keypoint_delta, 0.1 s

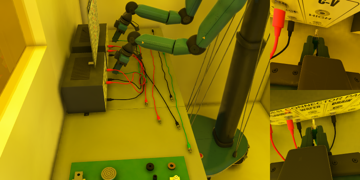R -139 766 1469, -50 87 -2, -5 0 100, 12. L -126 829 1214, -50 87 -3, -6 0 100, 12. Base. Camera 895, -1 62 78, 100 2 0

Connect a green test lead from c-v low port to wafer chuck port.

R495506501501500506501500494 L495507498501500495499501507 B500500500
